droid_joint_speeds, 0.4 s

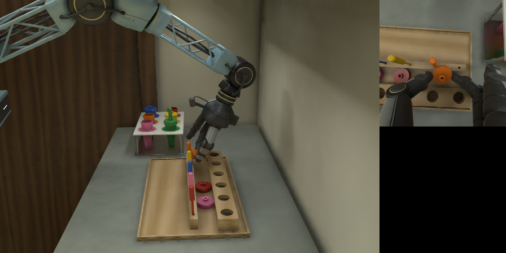R joints 19 62 22 66 -17 82 -77, 784 -100 78, -43 8 -90, 18 98 0, 43, tips 0 -35 176, 30 105 172, 0 31 178, -30 94 177. Torso joints 567. Camera 508 -1234 570, 20 92 -33, 98 -22 -2

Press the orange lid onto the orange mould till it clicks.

[0.13, -0.51, 0.19, 0.58, -0.13, -0.50, 0.09, 0.82, 0.000, 0.000, 0.000, 0.000, 0.000, 0.000, 0.000, 0.000, 0.000, 0.000, 0.000, 0.000, 0.000]
